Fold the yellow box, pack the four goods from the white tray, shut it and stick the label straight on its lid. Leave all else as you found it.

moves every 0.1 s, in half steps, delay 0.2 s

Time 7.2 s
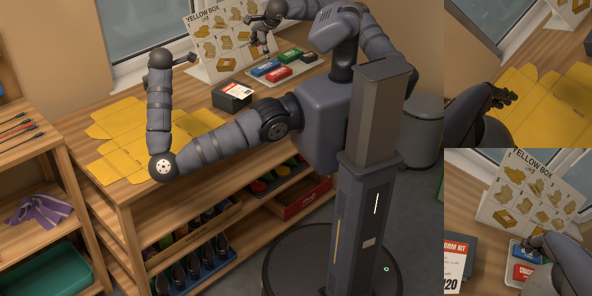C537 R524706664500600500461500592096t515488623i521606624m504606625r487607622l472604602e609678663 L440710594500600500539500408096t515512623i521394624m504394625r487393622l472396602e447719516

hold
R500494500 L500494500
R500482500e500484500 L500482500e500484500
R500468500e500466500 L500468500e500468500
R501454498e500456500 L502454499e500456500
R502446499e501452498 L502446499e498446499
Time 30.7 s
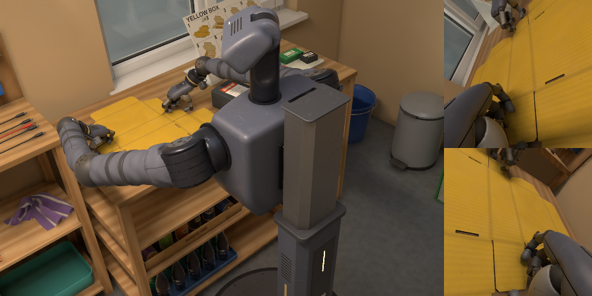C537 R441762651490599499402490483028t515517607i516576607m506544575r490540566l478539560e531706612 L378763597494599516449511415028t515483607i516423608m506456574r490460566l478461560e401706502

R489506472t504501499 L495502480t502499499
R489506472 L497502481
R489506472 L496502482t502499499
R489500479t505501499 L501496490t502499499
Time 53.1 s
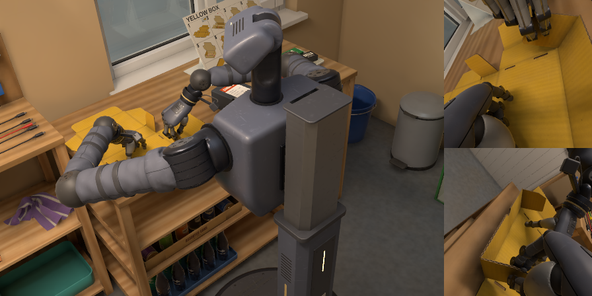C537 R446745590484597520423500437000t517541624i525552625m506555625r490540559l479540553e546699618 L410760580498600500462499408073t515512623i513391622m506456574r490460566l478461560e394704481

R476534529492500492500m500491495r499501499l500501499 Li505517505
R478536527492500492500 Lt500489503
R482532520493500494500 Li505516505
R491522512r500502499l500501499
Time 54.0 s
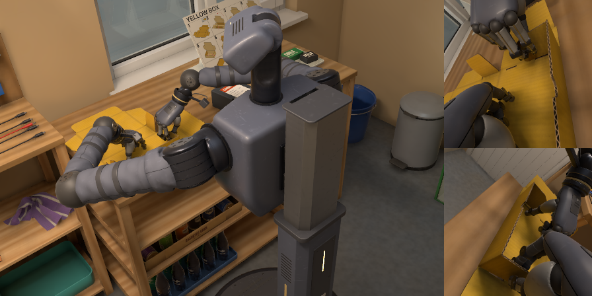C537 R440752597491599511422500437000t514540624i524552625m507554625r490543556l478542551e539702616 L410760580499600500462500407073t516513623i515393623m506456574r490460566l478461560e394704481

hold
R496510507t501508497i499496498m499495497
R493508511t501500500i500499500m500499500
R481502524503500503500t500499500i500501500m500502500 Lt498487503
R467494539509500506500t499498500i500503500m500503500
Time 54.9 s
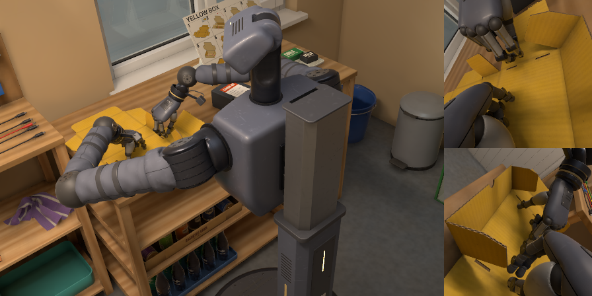C537 R435751603488598515423500437003t514538624i524555625m507557625r490543556l478542551e536700616 L410760580499600500463500407073t516513623i515393623m506456574r490460566l478461560e394704481

R461500546508498508500r500498506l501498504
R461506546508498508500l500499504
R461508546511500507500t500499500r500500502l501499504
R461508546511500507500r500500502l500500502 Lt498485503i506515504
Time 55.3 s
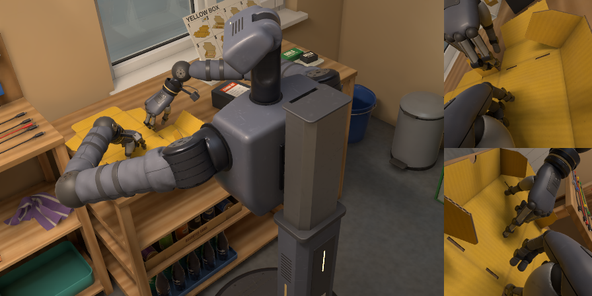C537 R428748613482596521424500436026t515527624i524567625m507568625r490542560l478540555e530700614 L410760580499600500463500407073t516513623i515393623m506456574r490460566l478461560e394704481

R461506548508498508500r500500502l500500501
R464508544508498508500l500500501
R476508527 Lt497486503
R491506510 Lt497487503
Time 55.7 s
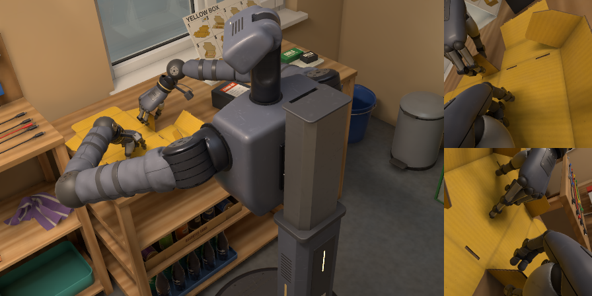C537 R419749624475593528424500435027t515526624i524568625m507568625r490541565l478539559e523700611 L410760580499600500463500407074t516513623i515393623m506456574r490460566l478461560e394704481

R497504505 Lt497489503
hold
Lt497489502
L501546490
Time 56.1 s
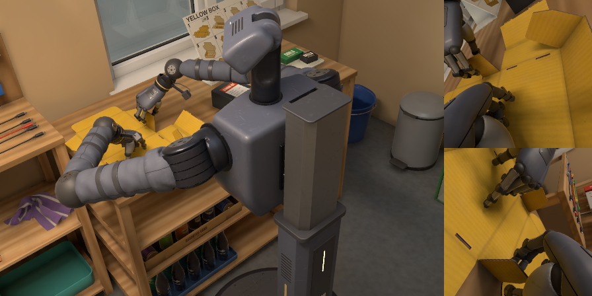C537 R416749627473591531424500435027t515526624i524568625m507568625r490541566l478539560e520700609 L410760580499600501463500407074t515513622i515393623m506456574r490460566l478461560e394704481

Lt496489502i505515504
R495506503t500504500i500495500m499495500
hold
Rt500504500i500495500m500495500 Lt496490502
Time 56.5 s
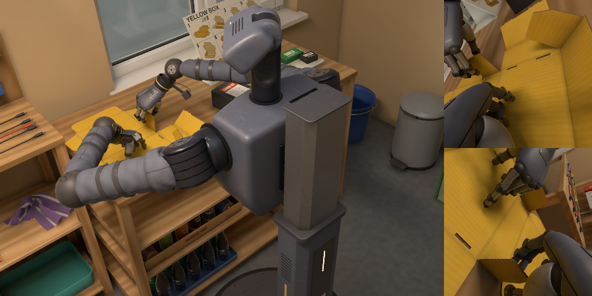C537 R416749627473591531424500435027t515526624i524568625m507568625r490541566l478539560e520700609 L410760580499600501463500407074t516514622i516393623m506456574r490460566l478461560e394704481

Rt500503500i500495500m500495500
Rt500503500i500495500m500495500
Rt500503500i500495500m500495500
Rt500504500i500494500m500495500 Lt495490502
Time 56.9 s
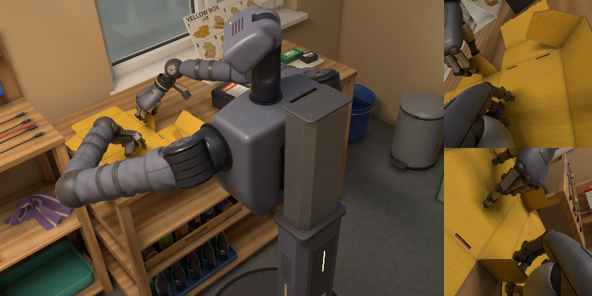C537 R416749627473591531424500435016t515531624i524562625m506562625r490541566l478539560e520700609 L410760580499600501463500407074t516513622i515393623m506456574r490460566l478461560e394704481

Rt500504500i500494500m500495500
Rt500504500i500494500m500495500 Lt495491502
Rt500504500m500495500
Rt500504500
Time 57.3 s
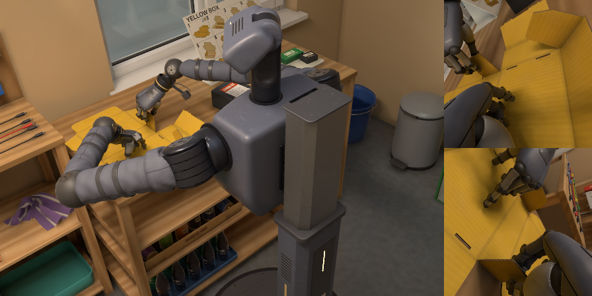C537 R416749627473591531424500435005t515535624i524555626m506555625r490541566l478539560e520700609 L410760580499600501463500407074t516514622i515393623m506456574r490460566l478461560e394704481

Rt500504499i499496499m500498499
Rt501511496i498493497m500496497r500500498l501501498 Lt495491502
Rt502518493i497490496m499493495r500500497
R498502501502500501500t502518493r500500497l501500497
R504492493503500503500t502518493i497489496m499492496r500500497l501500497
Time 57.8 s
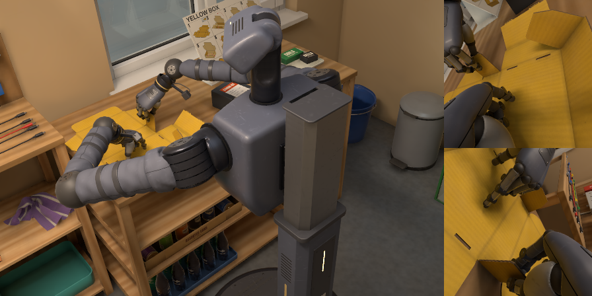C537 R416749627473591531424500435000t515537624i524552626m506551625r490541565l479539559e520700609 L410760581499600501463500407074t515514622i515394623m506456574r490460566l478461560e394704481

R512486485505500503500r500500497e534490521 Lt495491501
R518486480505498503500r500500497l500500498 Lt494492501
R519490476503498503500r500500497l500500498
R519492476503500505500 L501546490i503515504
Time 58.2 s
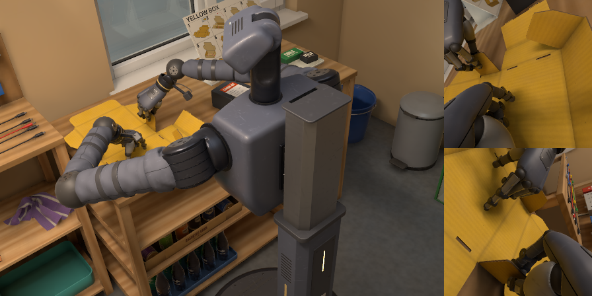C537 R417748625472590533424500435000t515538624i525551626m506551624r490541561l479539556e524699612 L410760581499600501463501407074t515514622i516394623m506456574r490460566l478461560e394704481

R519494474503500505500m500493497r500501498l500501498 Lt494493501
R522500471503500503500
R522506471503500503500 Li502515504
R522512473503500503500t503519493m499494497r499501498l500501499
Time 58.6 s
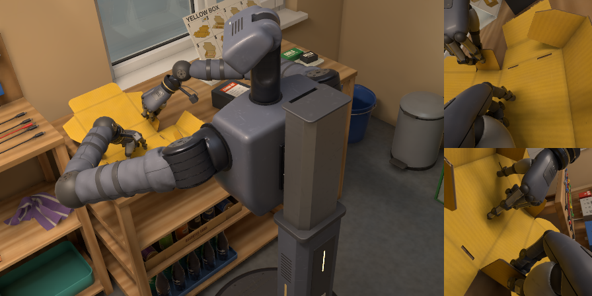C537 R422745621468588536425500434000t515538624i525551626m506550624r490541558l479540553e532699615 L410760580499600500463500407074t515514622i517393623m506456574r490460566l478461560e394704481

R520518472504500501500 Li502515504
R519524474504498501500
R519530476503498503500t506519493r500501499l500501499 Li502516504
R516534477501500502500
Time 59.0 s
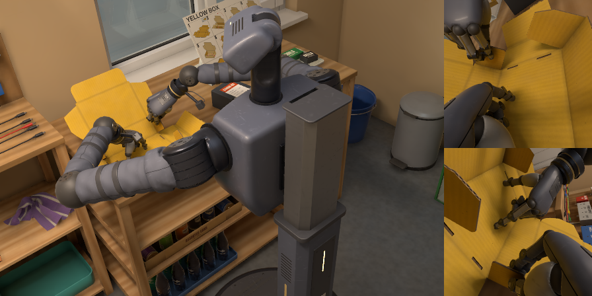C537 R427745614465584541424500435000t513537624i525550626m506550625r490542556l478541551e539700616 L411760580499600500462500407074t515514622i516393623m506456574r490460566l478461560e394704481

R513534481502500501500 Li502516504
R506528491
hold
hold
